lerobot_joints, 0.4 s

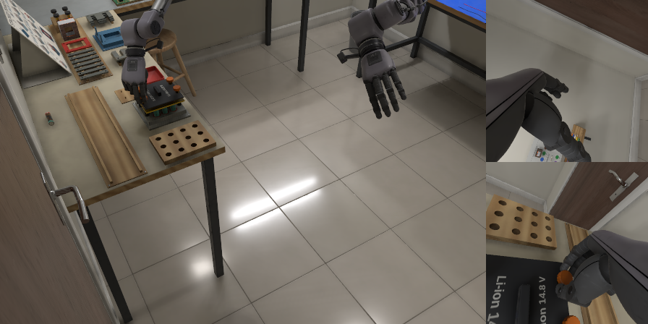R joints -18 34 89 53 -37 -30, 349 -447 899, -1 0 -100, 95 31 -1, 19, tips 15 30 124, 22 65 125, 5 64 125, -11 40 59, -27 38 54. L joints -10 20 122 159 57 -169, 481 332 1119, 34 53 -78, -92 2 -39, 96, tips 15 12 123, 26 -105 124, 5 -106 125, -16 -106 122, -40 -102 103. Torso joints 699. Base. Camera 1427 305 1778, -68 -25 -69, -32 95 -2
{"right_j1.pos": -18.0, "right_j2.pos": 33.7, "right_j3.pos": 88.5, "right_j4.pos": 52.6, "right_j5.pos": -37.3, "right_j6.pos": -30.1, "right_grip.pos": 20, "right_thumb_x.pos": 14.8, "right_thumb_y.pos": 30.1, "right_thumb_z.pos": 123.8, "right_index_x.pos": 22.0, "right_index_y.pos": 64.7, "right_index_z.pos": 125.3, "right_middle_x.pos": 5.0, "right_middle_y.pos": 64.3, "right_middle_z.pos": 125.5, "right_ring_x.pos": -11.5, "right_ring_y.pos": 40.1, "right_ring_z.pos": 59.3, "right_little_x.pos": -27.2, "right_little_y.pos": 38.0, "right_little_z.pos": 54.2, "left_j1.pos": -9.9, "left_j2.pos": 19.8, "left_j3.pos": 122.1, "left_j4.pos": 158.8, "left_j5.pos": 56.6, "left_j6.pos": -169.3, "left_grip.pos": 100, "left_thumb_x.pos": 15.0, "left_thumb_y.pos": 12.0, "left_thumb_z.pos": 123.1, "left_index_x.pos": 25.9, "left_index_y.pos": -105.4, "left_index_z.pos": 124.4, "left_middle_x.pos": 5.0, "left_middle_y.pos": -106.2, "left_middle_z.pos": 125.3, "left_ring_x.pos": -16.1, "left_ring_y.pos": -106.3, "left_ring_z.pos": 121.7, "left_little_x.pos": -39.7, "left_little_y.pos": -102.0, "left_little_z.pos": 103.2, "t1.pos": 698.9, "forward.pos": 0.0, "left.pos": 0.0, "turn_left.pos": 0.0}

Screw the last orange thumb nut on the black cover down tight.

{"right_j1.pos": -19.5, "right_j2.pos": 21.5, "right_j3.pos": 88.5, "right_j4.pos": 0.1, "right_j5.pos": -36.2, "right_j6.pos": 35.1, "right_grip.pos": 4, "right_thumb_x.pos": 15.8, "right_thumb_y.pos": 37.0, "right_thumb_z.pos": 122.5, "right_index_x.pos": 22.0, "right_index_y.pos": 61.2, "right_index_z.pos": 124.4, "right_middle_x.pos": 5.0, "right_middle_y.pos": 59.1, "right_middle_z.pos": 123.5, "right_ring_x.pos": -11.4, "right_ring_y.pos": 41.0, "right_ring_z.pos": 56.9, "right_little_x.pos": -27.3, "right_little_y.pos": 39.3, "right_little_z.pos": 51.6, "left_j1.pos": -10.0, "left_j2.pos": 19.8, "left_j3.pos": 122.1, "left_j4.pos": 158.7, "left_j5.pos": 56.5, "left_j6.pos": -169.4, "left_grip.pos": 100, "left_thumb_x.pos": 15.0, "left_thumb_y.pos": 11.9, "left_thumb_z.pos": 123.1, "left_index_x.pos": 25.9, "left_index_y.pos": -105.4, "left_index_z.pos": 124.4, "left_middle_x.pos": 5.0, "left_middle_y.pos": -106.2, "left_middle_z.pos": 125.3, "left_ring_x.pos": -16.1, "left_ring_y.pos": -106.3, "left_ring_z.pos": 121.7, "left_little_x.pos": -39.7, "left_little_y.pos": -102.0, "left_little_z.pos": 103.2, "t1.pos": 698.9, "forward.pos": 0.0, "left.pos": -0.1, "turn_left.pos": 0.0}
